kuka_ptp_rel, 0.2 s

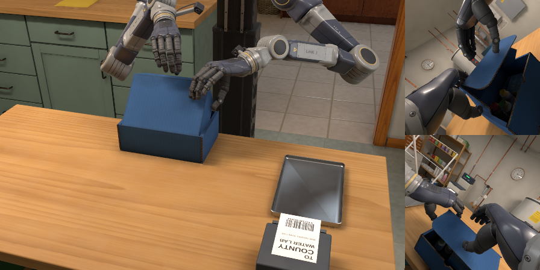R joints 30 41 -60 130 17 -83 34, 456 -29 203, 40 25 -88, 83 31 46, 57, tips 15 11 124, 21 83 126, 4 83 125, -13 84 122, -28 86 109. L joints 65 52 -94 119 34 -32 11, 496 59 143, 53 -31 -79, -53 60 -60, 58, tips 15 -10 124, 21 -83 126, 4 -83 125, -13 -84 122, -27 -86 109. Torso joints 597. Base. Camera 1502 367 644, -83 -26 -50, -29 96 -1

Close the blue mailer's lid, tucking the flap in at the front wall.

R: PTP_REL {A1 1.51, A2 -2.58, A3 -1.82, A4 0.59, A5 -1.65, A6 1.30, A7 -1.03}
R: GRIP(51.8)
R: SET_thumb({thumb_x -0.1, thumb_y 5.2, thumb_z 0.0})
R: SET_index({index_x -0.3, index_y -4.8, index_z -0.1})
R: SET_middle({middle_x 0.0, middle_y -5.2, middle_z 0.0})
R: SET_ring({ring_x 0.0, ring_y -5.4, ring_z 0.0})
R: SET_little({little_x -0.1, little_y -5.1, little_z 0.0})
L: PTP_REL {A1 -0.04, A2 -0.06, A3 0.04, A4 0.08, A5 -0.10, A6 -0.12, A7 0.04}
L: GRIP(56.3)
